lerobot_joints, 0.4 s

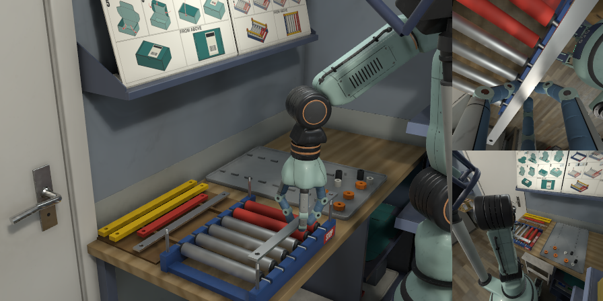R joints -34 -15 130 -7 55 -133, 234 157 973, 0 2 -100, -99 17 0, 26, tips 0 -23 147, 16 11 146, -16 11 146. Torso joints 166. Base. Camera -49 1118 1527, 40 -84 -37, -90 -43 -1
{"j1.pos": -34.1, "j2.pos": -14.7, "j3.pos": 129.5, "j4.pos": -6.5, "j5.pos": 55.3, "j6.pos": -133.1, "grip.pos": 18, "thumb_x.pos": 0.0, "thumb_y.pos": -23.1, "thumb_z.pos": 147.0, "index_x.pos": 16.4, "index_y.pos": 11.1, "index_z.pos": 145.7, "middle_x.pos": -16.2, "middle_y.pos": 10.7, "middle_z.pos": 145.7, "t1.pos": 165.5, "forward.pos": 0.0, "left.pos": 0.0, "turn_left.pos": 0.0}

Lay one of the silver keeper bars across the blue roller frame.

{"j1.pos": -33.9, "j2.pos": -14.2, "j3.pos": 130.5, "j4.pos": -6.7, "j5.pos": 53.8, "j6.pos": -133.0, "grip.pos": 7, "thumb_x.pos": 0.0, "thumb_y.pos": -16.9, "thumb_z.pos": 144.7, "index_x.pos": 15.8, "index_y.pos": 7.1, "index_z.pos": 145.1, "middle_x.pos": -14.8, "middle_y.pos": 6.3, "middle_z.pos": 144.5, "t1.pos": 165.5, "forward.pos": 0.0, "left.pos": 0.0, "turn_left.pos": 0.0}
